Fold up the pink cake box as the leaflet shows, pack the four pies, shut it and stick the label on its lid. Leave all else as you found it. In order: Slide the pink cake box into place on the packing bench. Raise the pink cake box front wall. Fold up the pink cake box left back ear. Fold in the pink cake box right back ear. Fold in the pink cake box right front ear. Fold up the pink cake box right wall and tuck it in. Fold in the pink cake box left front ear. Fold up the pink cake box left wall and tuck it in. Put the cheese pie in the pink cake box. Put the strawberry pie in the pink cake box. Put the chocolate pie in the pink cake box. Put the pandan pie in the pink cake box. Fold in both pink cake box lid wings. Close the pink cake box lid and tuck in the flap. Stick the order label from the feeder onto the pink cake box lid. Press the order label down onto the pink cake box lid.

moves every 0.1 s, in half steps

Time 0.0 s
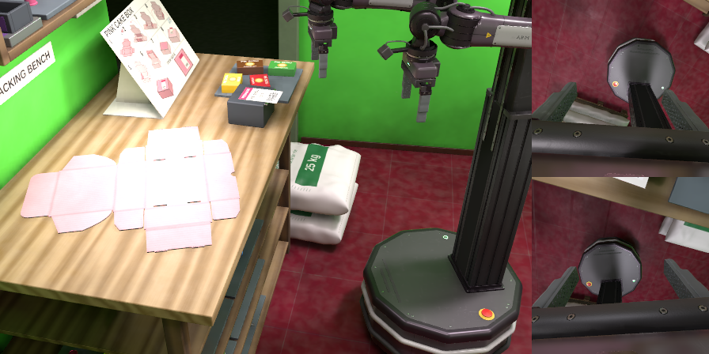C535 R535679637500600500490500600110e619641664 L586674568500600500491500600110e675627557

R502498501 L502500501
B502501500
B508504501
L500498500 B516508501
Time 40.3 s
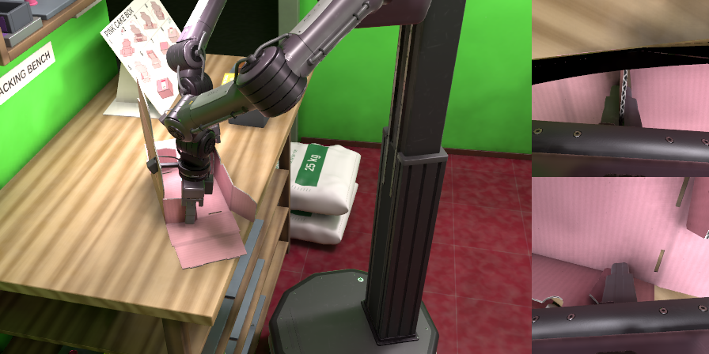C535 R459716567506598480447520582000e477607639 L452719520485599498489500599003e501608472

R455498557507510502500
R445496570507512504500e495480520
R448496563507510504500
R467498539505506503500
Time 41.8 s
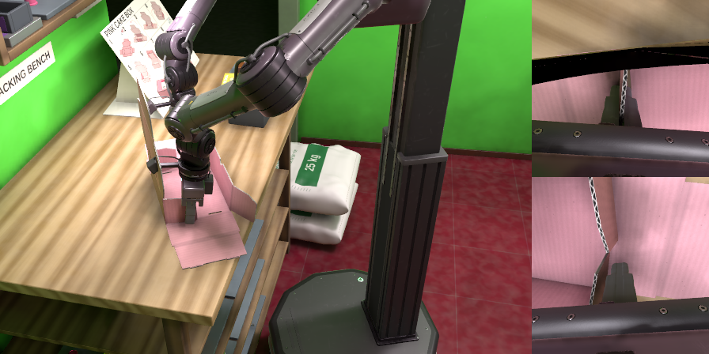C535 R446715582502599485454514588000e476603644 L452719520485599498489500599003e501608472

R472502497498510509500
R445502493496520517500
R436500491497522519500
R443500488495520522500
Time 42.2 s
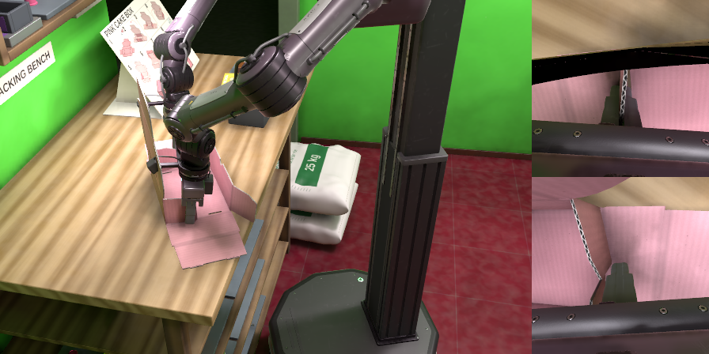C535 R437715581490598484463511592000e477604644 L452719520485599498489500599003e501608472

R469502477496516524500
R497500462496512526500e506512500
R510498440498508525500e502514483
R508500426502504522500e498520459
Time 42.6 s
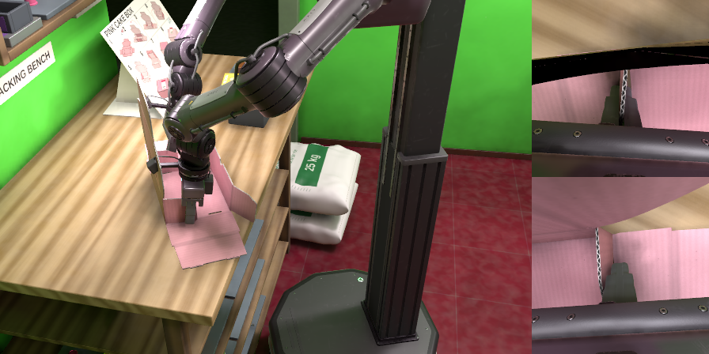C535 R434715572470594483471508595000e478607643 L452719520485599498489500599003e501608472

R488500420506500517500e491520432
R468500430509500512500e488516420
R473498457506500507500
R492498494502500500500
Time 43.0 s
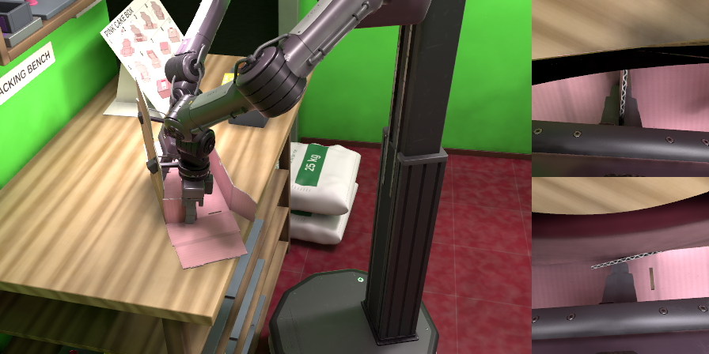C535 R430715559461592489471499596000e477610629 L452719520485599498488500599003e501608472

R503498543499500490500 L512528505
R510500590499498480500
R516500612499498473500e504474571
R516496612501500473500e503470561
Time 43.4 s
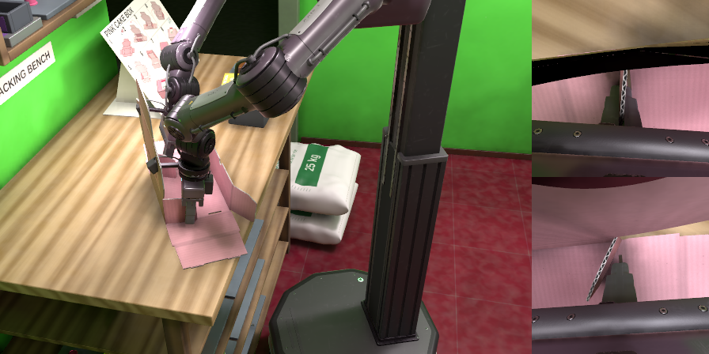C535 R432715574474596488470503595000e477607640 L452719520485599498488500599003e501608472

R513492610503498472500e503472551
R507490608503498472500e503474543
R492496607507500478500e501478527
R481504606508500483500e496486509
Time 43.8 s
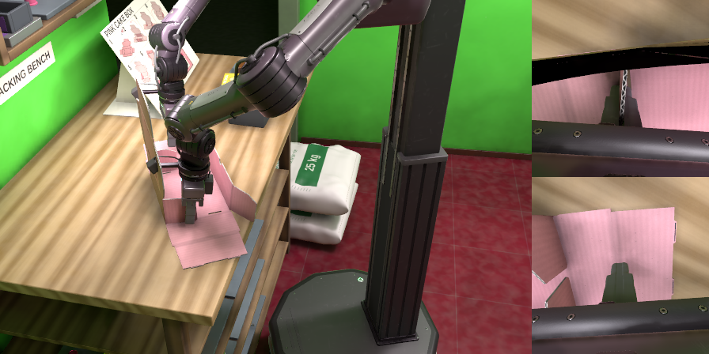C535 R433713598492599491470506595000e478601650 L452719520485599498488500599003e501608472

R471510604509500485500e493490496
R470514594509498487500
R481508556
R494502518501500498500
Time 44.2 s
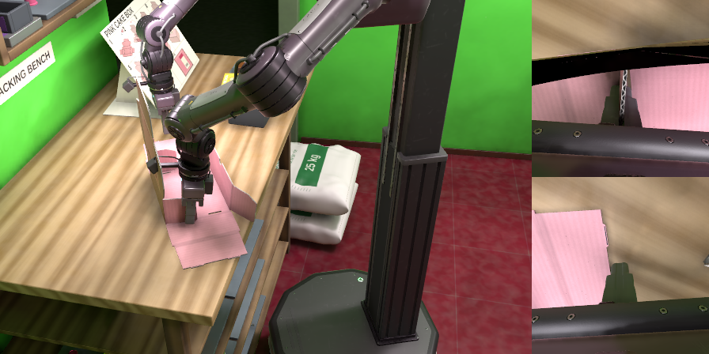C535 R427716616501600497470504595000e477600649 L452719520485599498488500599003e501608472

hold
hold
hold
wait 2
R501500498
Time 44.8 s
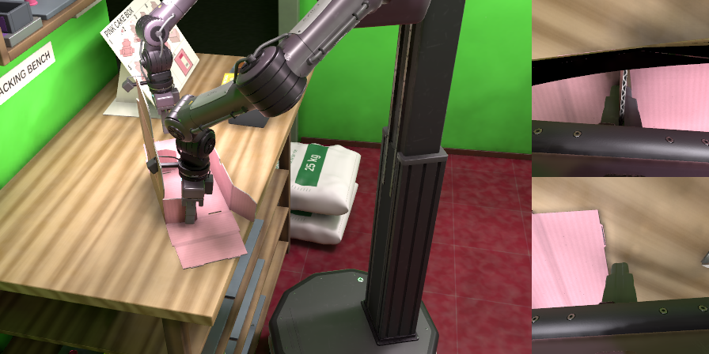C535 R427716617501600497470504595000e477600649 L452719520485599498488500599003e501608472

hold
R500500498
hold
hold
R507476463499500502500
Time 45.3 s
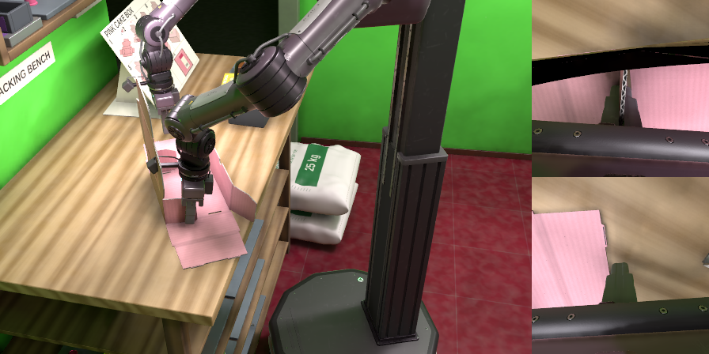C535 R427716616501600497470503595000e477600649 L452719520485599498488500599003e501608472

R516452426497500505500
R520442415497498505500
R519446413497498505500
R517448413497500505500e486488485
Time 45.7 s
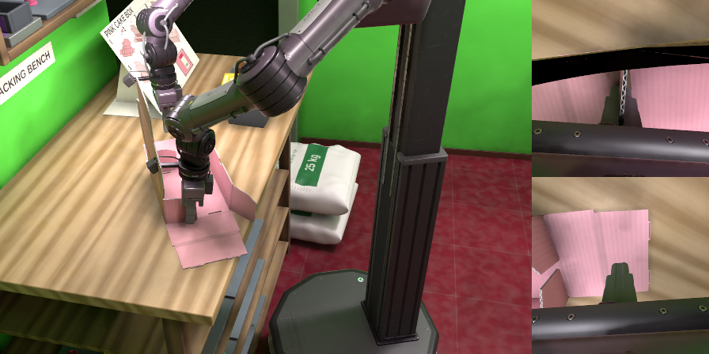C535 R431704599497600494469504595000e476597650 L452719520485599498488500599003e501608472

R519454411499500504500e481490474
R520470406e478502452
R519484402504498501500e476510430
R516494401506498500500e477514411
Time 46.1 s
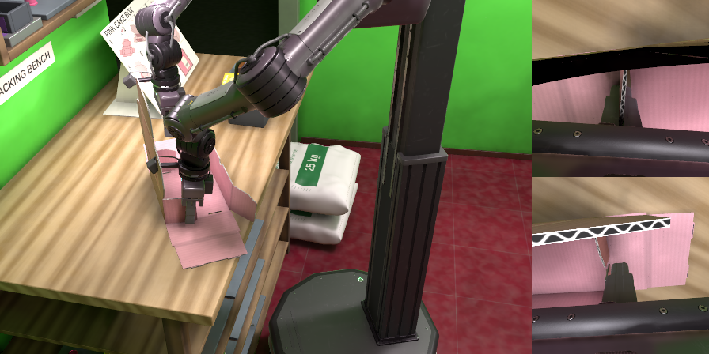C535 R436697578495600495469503595000e471597641 L452719520485599498488500599003e501608472

R513504404506500499500e482512404
R496528427505502497500
R474548455505500495500
R465558474502500493500
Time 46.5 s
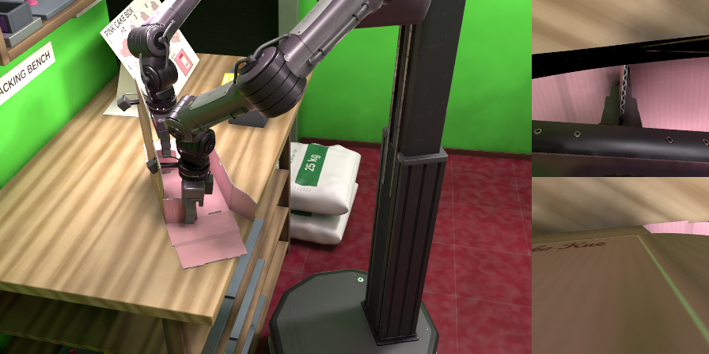C535 R435702562497600500469499595000e470601619 L452719520485599498488500599003e501608472

R463556483500500494500
R473538492
hold
R510488508500500500500
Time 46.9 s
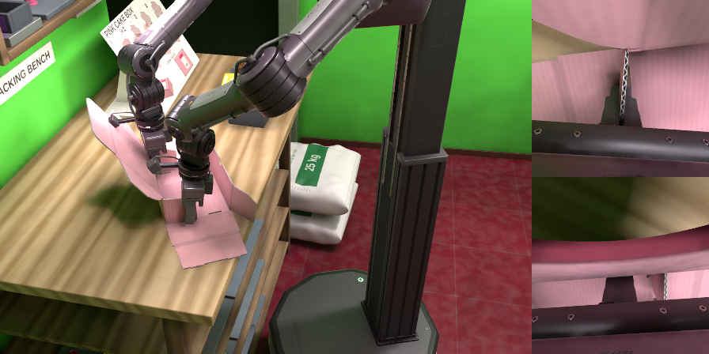C535 R429710559499600500469500595000e472603606 L452719520485599498488500599003e500608472

R527462516500500502500
R531444523499500504500e493494588
R529442542497500505500
R522452563495500503500
